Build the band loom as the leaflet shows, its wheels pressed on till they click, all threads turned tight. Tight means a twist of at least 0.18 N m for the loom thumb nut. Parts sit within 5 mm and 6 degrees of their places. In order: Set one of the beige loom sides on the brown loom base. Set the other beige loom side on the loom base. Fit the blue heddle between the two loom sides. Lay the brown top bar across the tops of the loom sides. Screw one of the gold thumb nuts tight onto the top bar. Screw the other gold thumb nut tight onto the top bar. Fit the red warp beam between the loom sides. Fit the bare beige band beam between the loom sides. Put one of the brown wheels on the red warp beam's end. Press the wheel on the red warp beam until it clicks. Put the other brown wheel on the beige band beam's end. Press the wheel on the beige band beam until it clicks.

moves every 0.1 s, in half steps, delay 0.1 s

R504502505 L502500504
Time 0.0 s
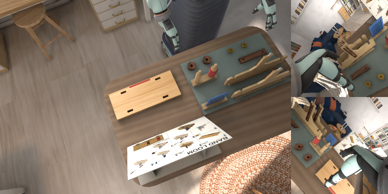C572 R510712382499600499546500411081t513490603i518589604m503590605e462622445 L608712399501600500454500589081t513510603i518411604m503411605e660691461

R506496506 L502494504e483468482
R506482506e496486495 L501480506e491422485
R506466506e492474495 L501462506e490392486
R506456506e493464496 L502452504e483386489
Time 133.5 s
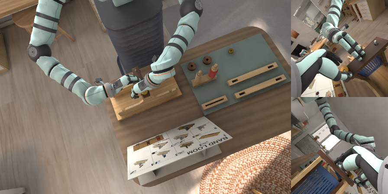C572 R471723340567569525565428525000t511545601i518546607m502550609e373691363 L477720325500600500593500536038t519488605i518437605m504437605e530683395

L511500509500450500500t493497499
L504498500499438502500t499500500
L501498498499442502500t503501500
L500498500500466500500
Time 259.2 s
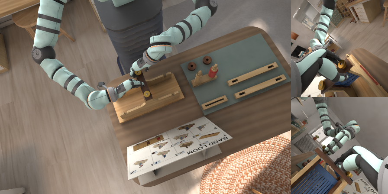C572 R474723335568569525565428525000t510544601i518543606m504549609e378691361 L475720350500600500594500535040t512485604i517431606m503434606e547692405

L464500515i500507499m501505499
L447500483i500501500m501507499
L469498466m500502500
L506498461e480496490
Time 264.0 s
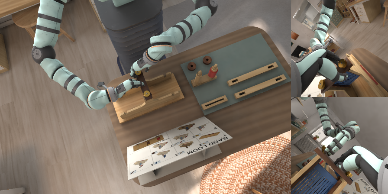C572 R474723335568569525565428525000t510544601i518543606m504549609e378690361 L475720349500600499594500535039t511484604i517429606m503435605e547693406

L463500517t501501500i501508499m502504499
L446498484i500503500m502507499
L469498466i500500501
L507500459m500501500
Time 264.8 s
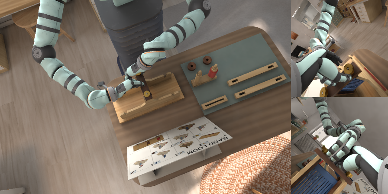C572 R474723335567570524565428525000t510544601i518543606m504548609e378690361 L471720343500600500594500535040t515489605i518437605m503436605e540691401

L536500533t498497500
L501500543t499500500
L487500546t502502500
L485500542i501508500e506516513
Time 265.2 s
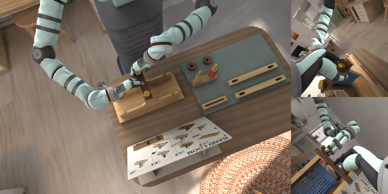C572 R474723335568569525565428525000t510544601i518543606m504549609e378691361 L475720350500600499594500535039t511484605i517430606m503434605e547693406

L461500516i501508500m502505500
L445498481i500503500m502508499
L471498464i501500500m501503500
L507500459i500499500
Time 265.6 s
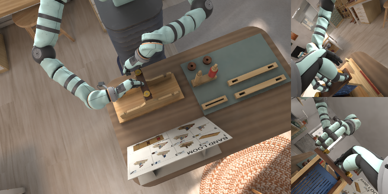C572 R474723335567570525565428525000t510544601i518543606m503549609e378691361 L467720351500600500594500535036t514486604i518438606m504437605e543694404

L518500457t496498500m500499500
L515500458t491495500
L518498490t487491500i500499500
L520498527t492489499
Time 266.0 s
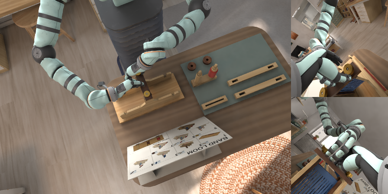C572 R474723335567570524565428525000t510544601i518543606m503548609e378690361 L470720344500600500594500535040t514490605i518437606m504437605e540691401

L517500530t497494499
Lt501499500
Lt503502500
hold
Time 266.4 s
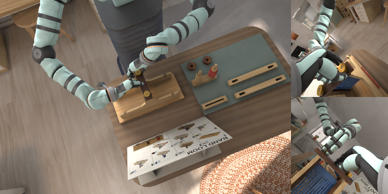C572 R474723335568570525565428525000t509544601i518543606m504549609e378691361 L472721348500600500594500535034t511483604i518436606m504436605e544693404

hold
hold
L523496486
L542496479
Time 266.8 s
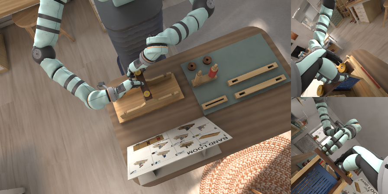C572 R474723335568569525565428525000t510544601i518543606m504549609e378691361 L473721348500600500594500535036t513485604i518436606m504436605e544693404

L522498502
L494500532
L485500545i500506499
L486498544i501509499e506516513
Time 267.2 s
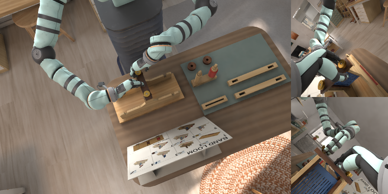C572 R474723335568569525565428525000t510544601i518543606m504549609e378691361 L475720350500600499594500535040t513485604i517430606m503434606e547693406

L463500517i500508499m501506499
L444500483i500501500m501507499
L469498466
L507498459i500498500m500501500
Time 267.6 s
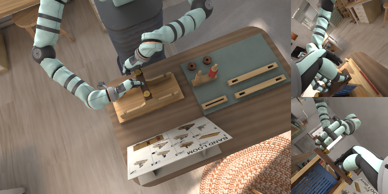C572 R474723335567570525565428525000t510544601i518543606m504549609e378691361 L467720351501600500594500535034t513485604i518438605m504437605e543694404

L518498457m500499500
L515500458i500499500
L522500488t487499501
L529498521t483495501
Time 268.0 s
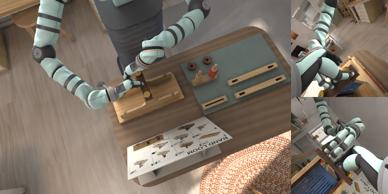C572 R474723335568570524565428525000t509544601i517543606m503548609e379691361 L469720345500600500593500535043t528492604i518437605m504436605e539692402

L518480524t486492499
L508466510t494496499
L502474501t499499500
L501490498
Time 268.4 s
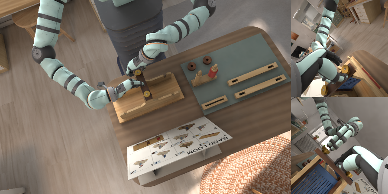C572 R474723335568570525565428525000t510544601i518543606m504548609e378691361 L472716349500600500594500535035t510484604i518437605m504436605e545691403

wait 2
Lt501500500
hold
Lt501503500i500496501m500504498
Lt500511501i498488502m500517489
Lt500519500i496480500m501523476
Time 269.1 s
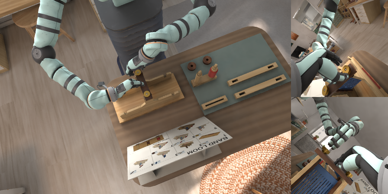C572 R474723335568569525565428525000t510544601i518543606m504548609e378691361 L472715349500600500594500535036t513485605i518436605m504437605e545690403

Lt500522499i496479498m501522463
Lt500517498m502511470
Lm501504484
Li499498499m500502494
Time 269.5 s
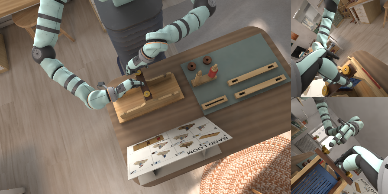C572 R474723335568569525565428525000t510544601i518543606m504548609e378691361 L472715349500600500594500535057t512507604i514413605m505463570e545690403

Rt503497501i500495498 Lm500501496
Ri500494498 Lt500494501i499502501
L503492502501494506500t501488501i500507501
Ri499494498 L505482508505488510500t500485501i500511501
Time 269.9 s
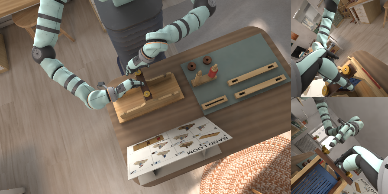C572 R474723335568569525565428525000t510544601i518543606m504548609e378691361 L472715349500600500594500535058t512509604i513414605m505464563e545690403

L506472516509480520500t500488500i500512500
L510464521512472529500t500489500i500510500
L515462524514464533500t500494500i500510500e533530538
L521466523515460536500t500494500i500504500
